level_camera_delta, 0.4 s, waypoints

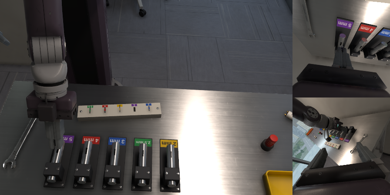R -359 460 453, 74 39 -55, -67 38 -64, 94. L -184 564 282, -1 87 -50, 100 0 -2, 4. Camera 1443, 4 80 60, 100 -5 0

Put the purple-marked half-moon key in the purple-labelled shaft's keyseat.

R500500500 L494504495499500500496
